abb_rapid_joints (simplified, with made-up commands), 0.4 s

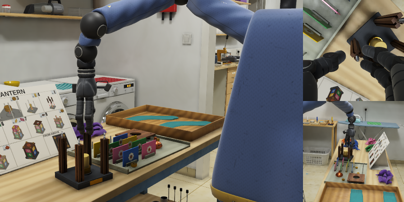R joints 119 12 -115 105 -65 24 57, 697 70 161, -3 1 -100, -57 82 3, 29, tips 0 -26 177, 15 25 178, -15 25 178. Torso joints 626. Camera -242 975 506, 58 -79 -19, -80 -59 2
MoveAbsJ [118.7,12.4,-114.7,104.6,-64.7,23.8,56.5], v10, fine, tool0;
g_MoveTo 28.7;
Set_thumb [0.0,-26.4,176.7];
Set_index [15.2,25.0,178.2];
Set_middle [-15.2,24.6,177.6];
Set_torso [625.6];

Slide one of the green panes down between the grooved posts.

MoveAbsJ [122.6,14.3,-115.5,105.3,-65.4,27.4,45.2], v150, fine, tool0;
g_MoveTo 28.8;
Set_thumb [0.0,-27.3,176.6];
Set_index [15.2,26.0,178.2];
Set_middle [-15.2,24.5,177.6];
Set_torso [624.7];
